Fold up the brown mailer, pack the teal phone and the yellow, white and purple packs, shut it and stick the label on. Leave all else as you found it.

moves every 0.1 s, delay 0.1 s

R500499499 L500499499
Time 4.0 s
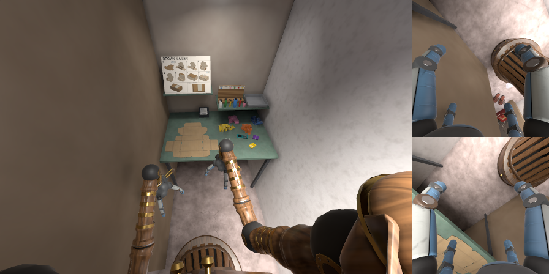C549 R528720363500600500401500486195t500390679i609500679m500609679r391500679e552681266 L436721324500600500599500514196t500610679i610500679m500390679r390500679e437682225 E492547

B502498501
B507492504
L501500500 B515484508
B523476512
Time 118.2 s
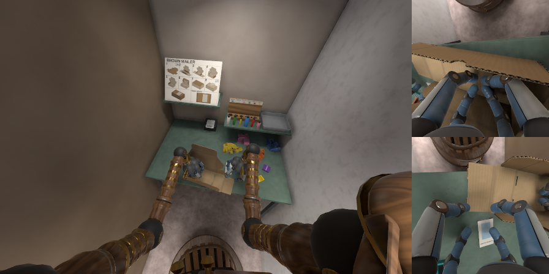C549 R548735366469595494452490587072t500454679i546500679m500546679r455500678e551680269 L486741371536593502418532453017t500515676i521500679m500479679r481499678e442676268 E492547

R498500501 L499509498t500517508 B500501499
R497499503500499500500 L498509499499499500500t500518508r494504503 B499503496
R496499505500498500500 L496509500t500519509 B497505493
R495499507500498500500 L495509500500498499500t500520509r493504503 B496507490
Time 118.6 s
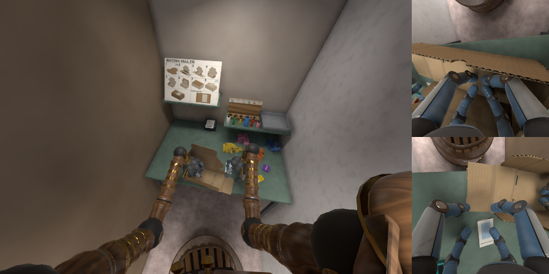C549 R548735367469595494451490587072t500454679i546500679m500546679r455500678e551680270 L486741372535594501418532453017t500516676i521500679m500479679r481499678e441676268 E492547

R494499508500498500500 L493509500500497499500t500521509 B496508488
R493499510500497499500 L492510501499497500500t500522509r493503503 B496510486
R491499512500497499500 L492510502499497500500t500523509r493503503 B495511484
R490499513501496500500 L490510502500496499500t500524509 B494512483
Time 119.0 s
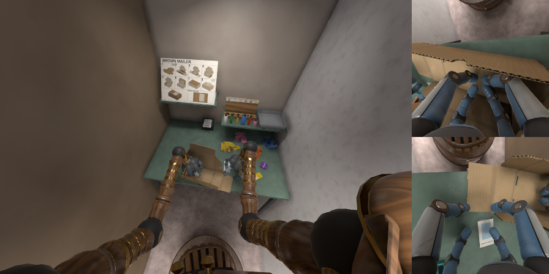C549 R545735371469595492448490585072t500454679i546500679m500546679r455500678e548679275 L484741374536593503420532450018t500516677i521500679m500479679r481500678e441676269 E492547

R490499513501496500500e488494516 L489510502500496499500t500524510 B494513482
R490499513500496500500 L489510502499496500500t500525510r492502504 B494514480
R488499514500496500500 L488510502499495500500t500526510 B493514480
R489499514500496499500 L488510501499495500500 B493514480
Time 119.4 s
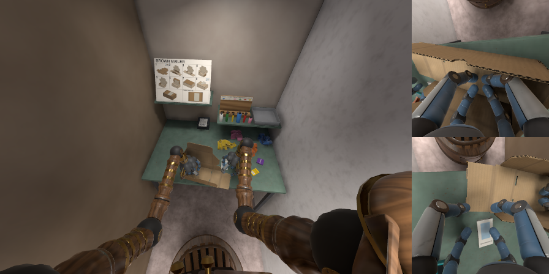C549 R541735377469595490443490581072t500454679i546500679m500546679r455500678e543676282 L480741376536593505423532446019t500517677i521500679m500479679r480501679e440675269 E492547

R489499513501496499500 L488510501500496500500r492501503 B494514480
R490499513501497500500 L488510500499496500500t500526509 B494513481
R490499511500497500500 L489510500499496500500t500527510 B494512483
R490499510500497500500 L490510499499497500500r491501504 B495511484
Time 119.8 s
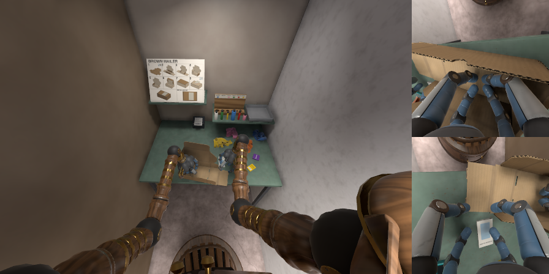C549 R537736383470595489438490578072t500454679i546500679m500546679r455500678e541673288 L476741378535593508426533441019t500517677i521500679m500479679r480501679e440675269 E492547

R491499508500497499500 L490510498499497500500 B496510486
R493499508501497499500 L491510498499497500500t500528510 B496509488
R494499506501498500500 L492510498499498500500r491500504 B496507490
R496499503 L494510497499498500500 B497505493
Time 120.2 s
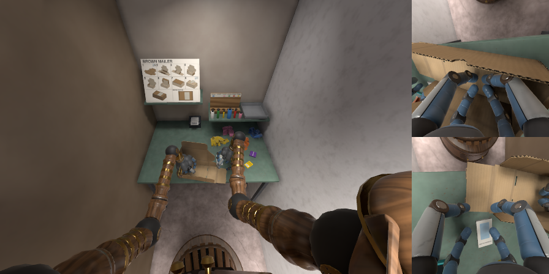C549 R534735387471595487434490575072t500454679i546500679m500546679r455500678e538671293 L473741379535593509429533438019t500517677i521500679m500479679r480501679e439675269 E492547

R497499502 L496510496 B499503496
Lt500529510
hold
hold
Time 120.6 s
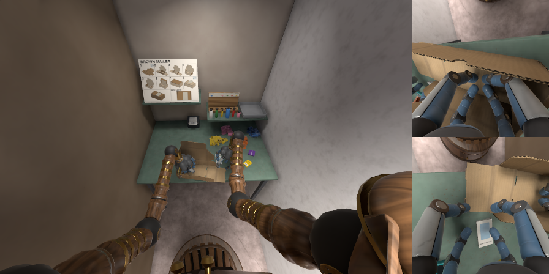C549 R532735389471595487434490574072t500454679i546500679m500546679r455500678e538670294 L472741380535593510430533437019t500518677i521500679m500479679r479500679e439675269 E492547

hold
Lr492500503
hold
hold
R490501495500502504500 L497506501500503500500r493500503
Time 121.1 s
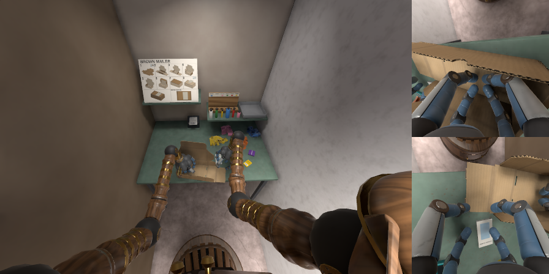C549 R532735388471595487434490574072t500454679i546500679m500546679r455500678e538670294 L472741380535593510430533436020t500518677i521500679m500479679r478500679e439675269 E492547

R480502490501504508500 L495511502499505500500
R481502481501503507500 L494513501r495499502
R484501474500501505500 Lr497500502
R484501474500501505500
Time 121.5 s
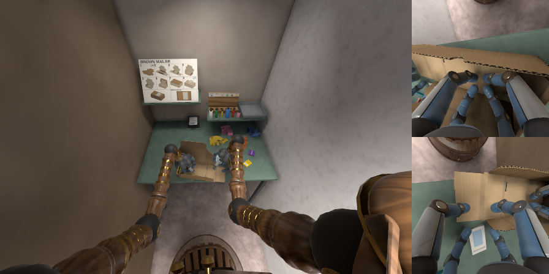C549 R525736383463592490438483577072t500454679i546500679m500546679r455500678e538673288 L471741382535593508428533439022t500520678i521500679m500479679r476499680e439674272 E492547

R482501477500500505500 Lt500525509r498501501
R479500481501500504500 Lr499501501
R476500486502500503500m502500499
R473500492503501501500 Lt500524510r500502501
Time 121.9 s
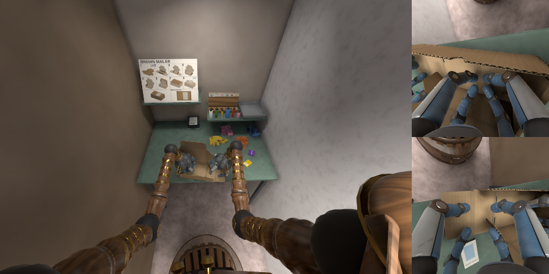C549 R517736374457590492440479577072t500454679i546500679m497546679r455500678e542678277 L471740382535593508428533439022t500520678i521500679m500479679r476499680e438674272 E492547

R475501496504502500500m505501500 Lr500502500
R500502494505504498500 L498513497t500523510r501502500
R529502491505507495500m506504501 Lt500523509r501502499
R543500488504506491500m504503501 L499513497500501500500
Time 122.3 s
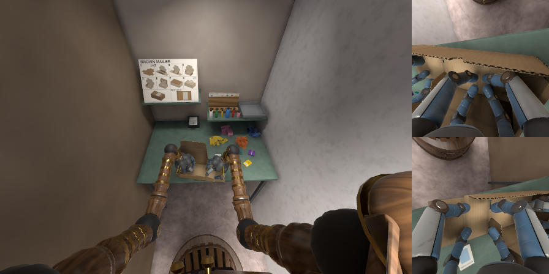C549 R515737371459591500445475579071t500454679i546500679m500545678r455500678e546680269 L471741382535593508427532439020t500519678i521500679m500479679r477499680e439674273 E492547

R541498484501504488500m500501500 Lr501502500
R524499474500502491500m498500500 Lr501501500
R504500466
R488501477500499503500
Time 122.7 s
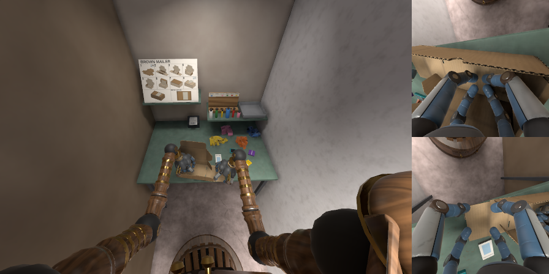C549 R528736362472596505446480582072t500454679i546500679m501546679r455500678e556682258 L470741382535593507427532440020t500518678i521500679m500479679r479500679e438674273 E492547

R480503496500499507500m499500500
R484503515500500507500
R491501527500500505500 Lt500525509r500499500
R490500529498499505500
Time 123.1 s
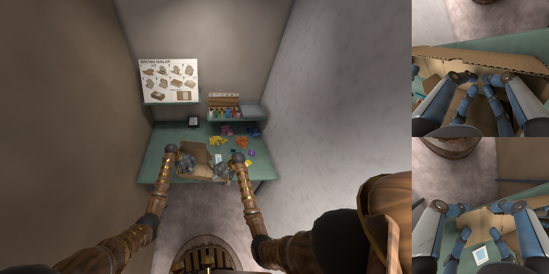C549 R522737363464593505448475582072t500454679i546500679m500546679r455500678e559682255 L470741382535593507427532440020t500518678i521500679m500479679r479501679e438674273 E492547

R486501526497498506500
R481500521498499504500i500502500 Lt500525509r500500499
R477499516499500501500e479495519
R474499510501500500500e484497509
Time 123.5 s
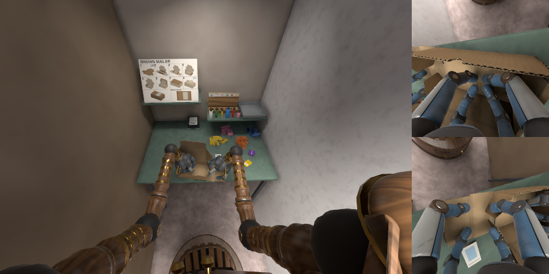C549 R515738373457590501448475581071t500454679i544498678m499545678r455500678e548680268 L470741382535594507427532440020t500518677i521500679m500479679r480500679e439674273 E492547

R472499506503500499500i502503501
R475499508505498498500m503503501 Lr500500501
R477498510506495499500m505505502
R483498503504497499500m506508502
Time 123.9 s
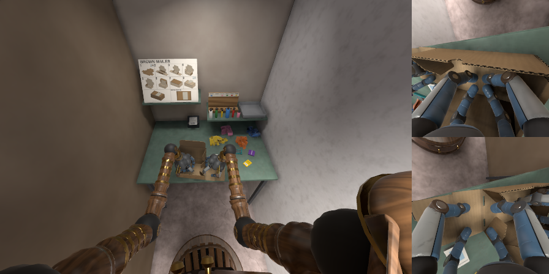C549 R506737377458590504447471580066t500454679i545501679m496540677r455500678e543679270 L470741382534594508427532440020t500519677i521500679m500479679r479500679e438674273 E492547

R490499495502500499500i502501500m506509502 L502512495
R496500491500502499500i502500500m504509502
R498500490499502499500
R499501490498502499500i502499500 Lt500524510
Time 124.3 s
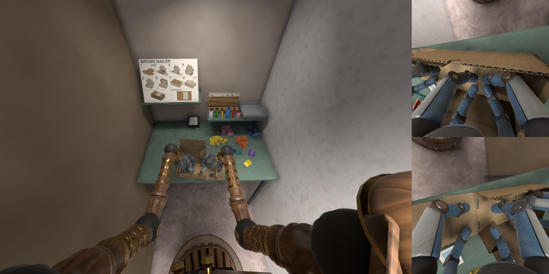C549 R503737376458590507447470579073t500454679i546502679m502547680r455500678e544680268 L470741382534594508427532440020t500519677i521500679m500479679r480500679e439674273 E492547

R502500492i502498500m500504500
R516500496501497499500m499502499
R532501500503494499500i502496500
R543501500503496497500i501495500m498500499
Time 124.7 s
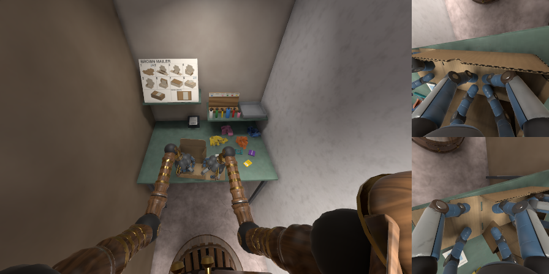C549 R507737374459591506446470579075t500454679i547503679m503549679r455500678e547680266 L470741382535594508427532440020t500518677i521500679m500479679r480500679e439674273 E492547

R545498499503499494500m498498500
R541495502506502491500i499500500m498497500
R534493505509503489500m499497500
R529491508511503489500
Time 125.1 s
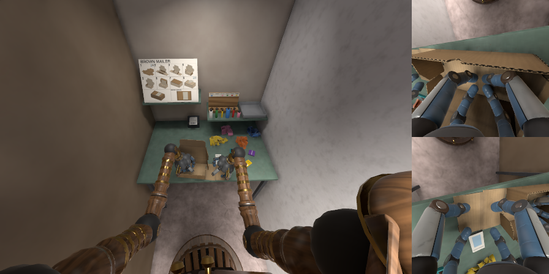C549 R526736375468594513443470576073t500454679i547499679m500547679r455500678e552681263 L470741382534594508427532440020t500519677i521500679m500479679r480500679e439674272 E492547

R525491508511503490500i499501500
R515495505507503493500
hold
R500500500
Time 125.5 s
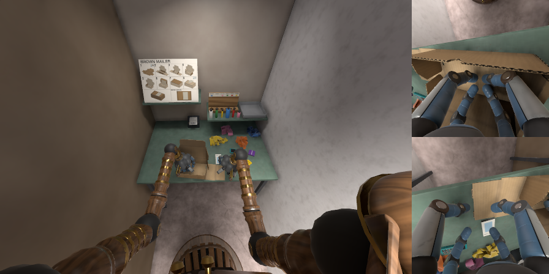C549 R535733378480594526442467575072t500454679i546500679m500546679r455500678e557682257 L470741382534594508427532440020t500519677i521500679m500479679r480500679e439674273 E492547

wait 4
R500500499
hold
hold
hold
R498506504500498500500
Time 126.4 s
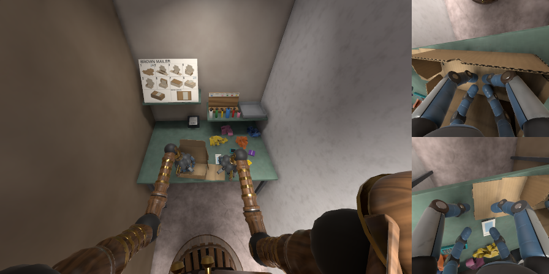C549 R535733378480594526442467575072t500454679i546500679m500546679r455500678e558682257 L470741382534594508427532440020t500519677i521500679m500479679r480500679e439674273 E492547

R495513509500497500500
R495515510500497500500
R495512509500497500500
R494507505 Lt500525511
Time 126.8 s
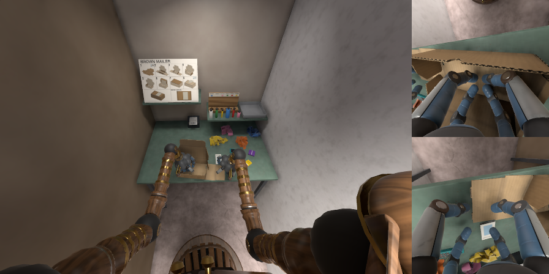C549 R534738381479595525439467572072t500454679i546500679m500546679r455500678e555682260 L470741382534594508427532440020t500519677i521500679m500479679r480500679e439674273 E492547

R493503501
R492502500
R492502501t500498500 Lt500525509
Rt500497500
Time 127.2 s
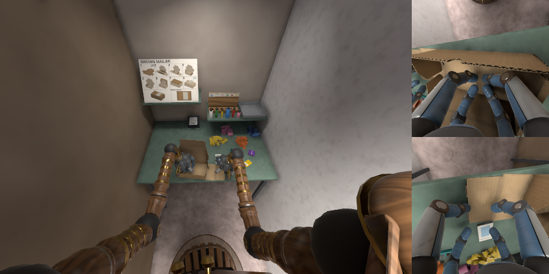C549 R531739383479595525438468572071t500456678i546500679m500546679r455500678e553682262 L470740382534594508427532440020t500518678i521500679m500479679r480500679e439674273 E492547

R496502499
Rt500499501
hold
R498502499501501502500
R499500497506501506500 Lt500525509
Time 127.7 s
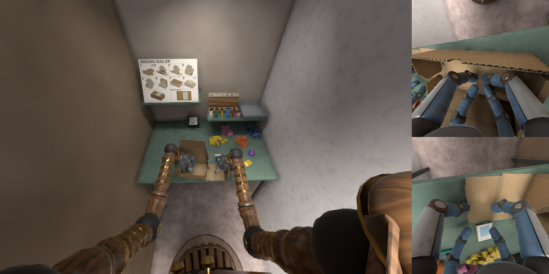C549 R531739383480595525438468572072t500454678i546500679m500546679r455500678e552681262 L470740382534594508427532440020t500518678i521500679m500479679r480500679e439674273 E492547

R500498495511500511500t500499501
R500497494514500513500 Lt500525509
R500497494515501514500t500500501
R500496494515501514500t500500501e538497466
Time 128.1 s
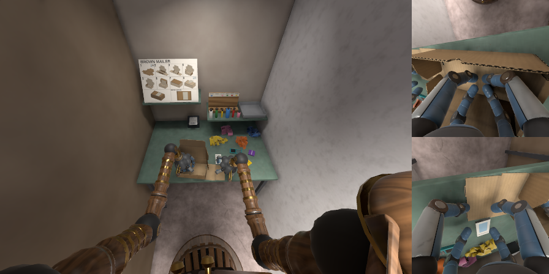C549 R531737382470588536442453566073t500453679i546500679m500546679r455500678e561682253 L470740382534594508427532440020t500519678i521500679m500479679r480500679e438674273 E492547

R499495494515500515500
R499493494515500515500t500501501
R498492494514500514500t500503500 Lt500524509
R496489496509500509500
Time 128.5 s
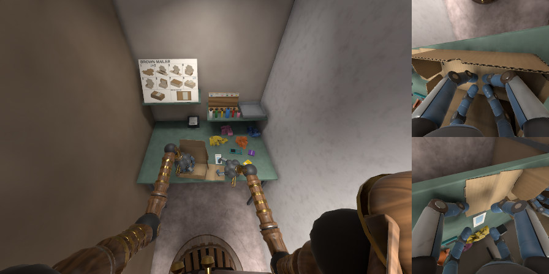C549 R532734380455572553453430554076t500450680i546500679m500546679r455500678e575681239 L470741383534594508427532440020t500519678i521500679m500479679r480500679e438674273 E492547

R493487499t500507498 Lt500524508
R489485501500501502500t500507498
R484484502498500501500t500508498
R478483503496500499500
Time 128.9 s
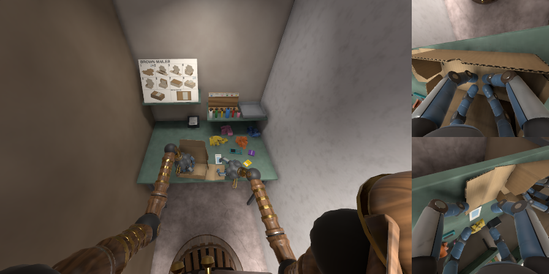C549 R532729380452565558457424549075t500451680i546500679m500546679r455500678e579680235 L470741383534594508427532440020t500519677i521500679m500479679r480500679e438674273 E492547

R474485505495500497500
R471485505495500497500t500503499
R470486505496500498500t500501500 Lt500523510
R472488504t500499501 Lt500523510
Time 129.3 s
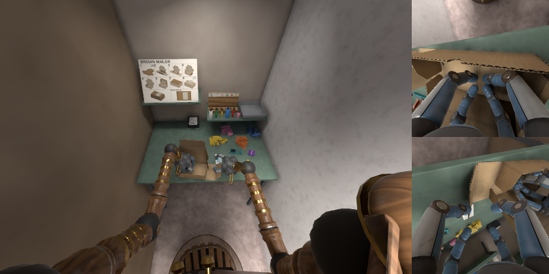C549 R524722381455572553453431555068t500459677i546500679m500546679r455500678e573681242 L470741383534594508427532440021t500519677i521500679m500479679r480500679e438674273 E492547

R478489502t500498501 Lt500523510
R500494499t500497501 Lr499501500
R524501496t500497501
R534505492502501498500
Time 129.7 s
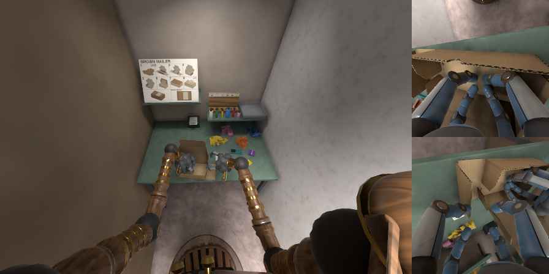C549 R518718382456574552452432556069t500457678i546500679m500546679r455500678e570682244 L470741382534594508427532440020t500518677i521500679m500479679r480500679e439674273 E492547

R531506487503501494500t500498500
R521507481504501490500t500499500e525494478
R513508477505502487500
R509508475506503486500
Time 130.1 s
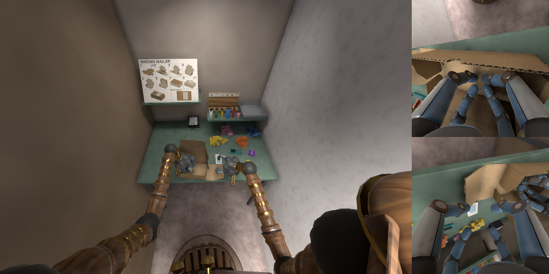C549 R531721376463575555447435554072t500454679i546500679m500546679r455500678e578680236 L470741382534594508427532440020t500519677i521500679m500479679r479500679e438674273 E492547

R508508475506503486500 Lt500523510
R508509476506502486500
R509509476506502486500
R509509476506502486500
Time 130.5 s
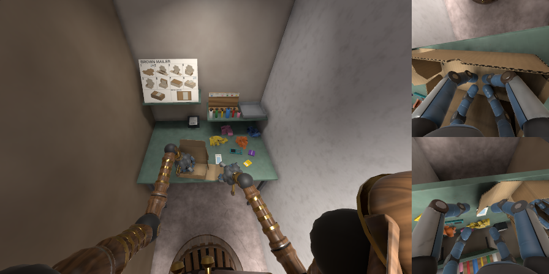C549 R536725366482576563435443550072t500454679i546500679m500546679r455500678e588676225 L470741382534594508427532440020t500518677i521500679m500479679r479500679e439674273 E492547

R508507477506502487500 Lt500524510
R504504486504501492500
hold
R500501500
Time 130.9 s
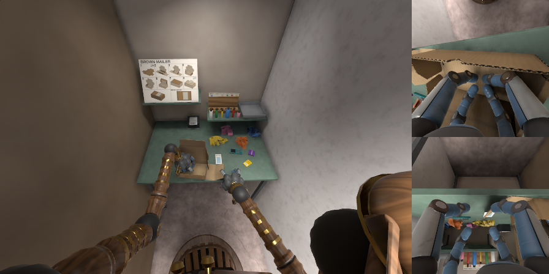C549 R540727358496572569427450547072t500454679i546500679m500546679r455500678e591673217 L470741383534594508427532440020t500518677i521500679m500479679r479500679e439674273 E492547

hold
Rt500513500i501500500m500493501r507500501
Rt500511502
Rt500512501m500484494r507500501
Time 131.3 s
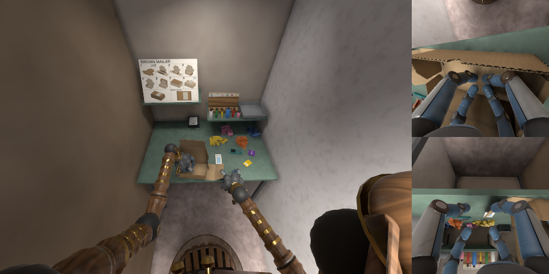C549 R540728357497572569427451548068t500457679i546500679m500545679r456500679e591673217 L470741383534594508427532440020t500518677i521500679m500479679r479500679e439674273 E492547

Rt500512499m500484494r507500501
Rm500485493r507500501
Rm500485493r508500500
Rm500486492r510500499
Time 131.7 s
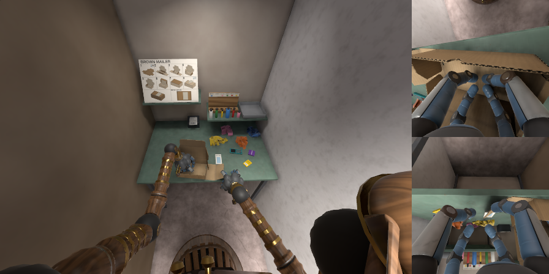C549 R540728357497572569427451548033t500474679i547500679m500527674r465500681e591673217 L470741383534594508427532440020t500518678i521500679m500479679r479500679e439674273 E492547

Rm500486491r508500498
Rm500487491
Rm500487490
Rm500488490
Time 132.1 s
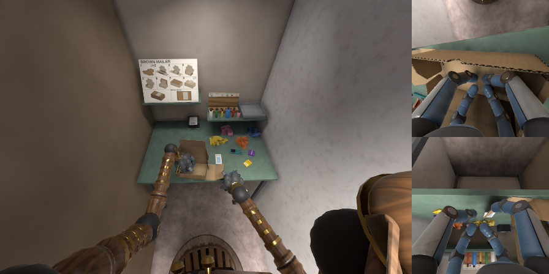C549 R540728357497572569427451548014t500475679i547500679m500509663r474500679e591673217 L470741383534594508427532440020t500518678i521500679m500479679r479500679e439674273 E492547

Rm500489489 Lt500525509
Rm500489489
R499501500500501500500m500490488
R497511500502502500500m500491488
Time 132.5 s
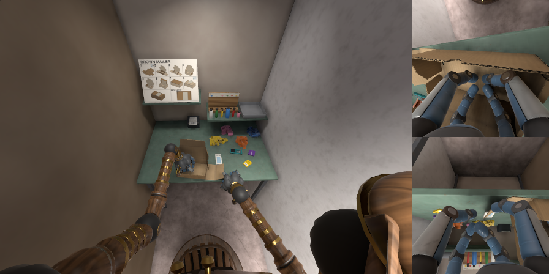C549 R540728357497572569427451548000t500475679i547500679m500495650r475500679e591673217 L470741383534594508427532440020t500518677i521500679m500479679r479500679e439674273 E492547

R494521502504504500500m500491488
R495522506504504500500m500492487
R496516510502503500500m500493487
R498508515501503500500m500494487
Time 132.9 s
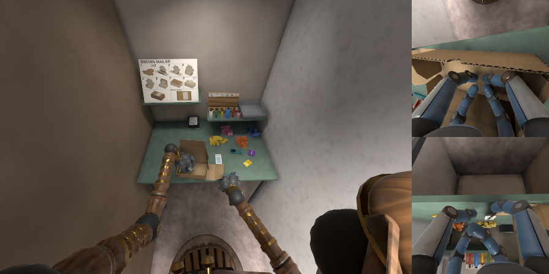C549 R539735359500569572429449549000t500475679i547500679m500484635r475500679e587674217 L470741383534594508427532440020t500519677i521500679m500479679r479500679e439674273 E492547

R498502519m500494487
R491498518m500495487
R484496515499498502500m500496491
R486488511498494506500m500498495
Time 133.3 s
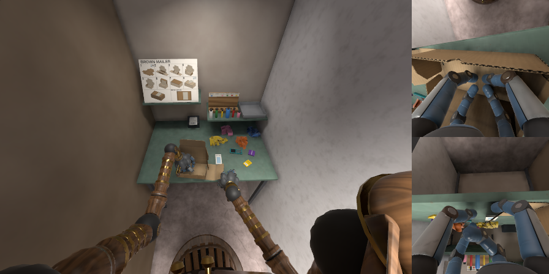C549 R537737367502568573431448550000t500475679i547500679m500476618r475500679e582677223 L470741383534594508427532440020t500519677i521500679m500479679r479500679e439674273 E492547

R491480508496491510500i501501500
R493479506495491513500i501503500e510499509
R492481506493493514500i501505500e506501512
R490483505491496514500i500507500
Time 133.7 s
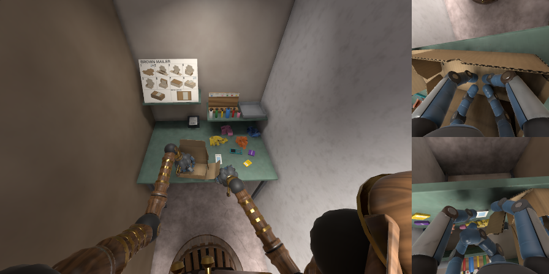C549 R531730370485571568433442546000t500475679i548498679m500474614r475500679e584678227 L470741383534594508427532440020t500519677i521500679m500479679r479500679e439674273 E492547

R488485504490499515500i499508501
R489488503490501515500i499506501
R491491503489502514500i498502500
R491492503489502514500i499497500
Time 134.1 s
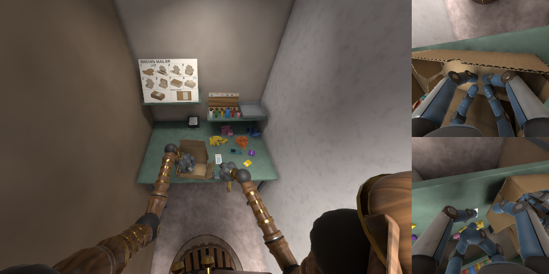C549 R526724372467575557445435553000t500475679i547504679m500474614r475500679e581679233 L470741382534594508427532440020t500519677i521500679m500479679r479500679e439674273 E492547

R489493502489502514500i500493499
R487494502490501514500i502491499 Lt500524510
R485495503490501513500i504492499
R482498504491499511500i507496500
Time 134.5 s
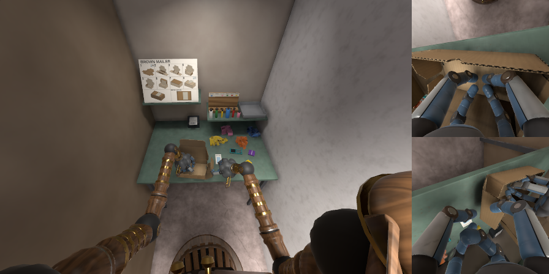C549 R521721373452575546461435565000t500475679i544497678m500474614r475500679e574681239 L470741382534594508427532440020t500519677i521500679m500479679r479500679e439674273 E492547

R477501504492497508500i508504501
R475503505493495506500i508511502
R474504506493494503500i507512503
R474507507494495495500i503512503 Lt500524509
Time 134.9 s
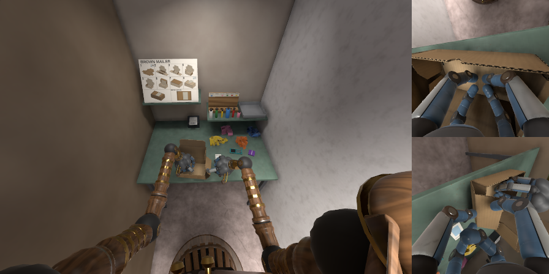C549 R512721374440572535467438571000t500475679i548496677m500474614r475500679e566682247 L470741382534594508427532440020t500519678i521500679m500479679r479500679e438674273 E492547

R476511507494497487500i500510502
R483511505495498483500i497502502
R490510504496499482500i492493500
R494514504494499482500i490488498
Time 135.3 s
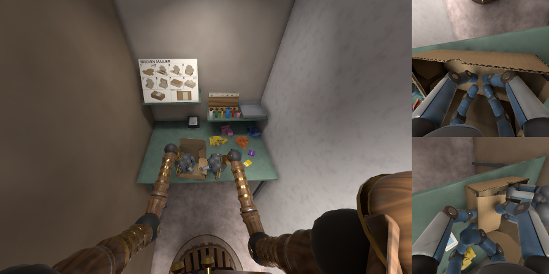C549 R503725377449583524455450574000t500476679i550510680m500474614r475500679e556682258 L470741382534594508427532440020t500518677i521500679m500479679r479500679e439674273 E492547

R495519505493498484500i494488497
R497523505492498486500i498488497
R497524504492498488500i502490497
R496517502495498487500i506494499
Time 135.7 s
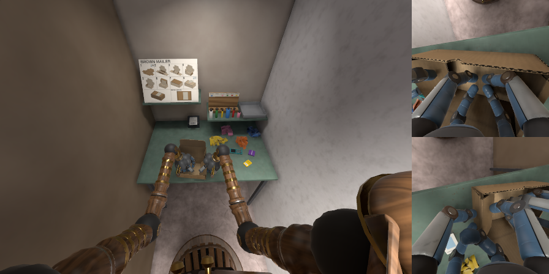C549 R501733378468594514443470577000t500475679i544497678m500474613r475500679e545680268 L470741382534594508427532440020t500518677i521500679m500479679r479500679e439674273 E492547

R496508500498499485500i507501500
R496504499498500483500i506508502
R495504499498500483500i501512503m501503507
R494506499499500483500e479493510
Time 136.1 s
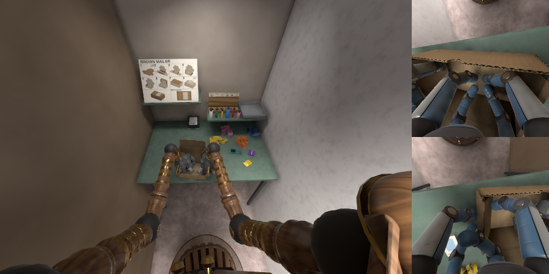C549 R501738379488599508438486577000t500475679i552497678m499472608r475500679e537678274 L470741382534594508427532440020t500519677i521500679m500479679r479500679e439674273 E492547

R494508500499500484500
R494510499499499488500i493494498m502503510
R496511499499499491500i490488497m504504514
R498510499499500494500i489489496m505504514
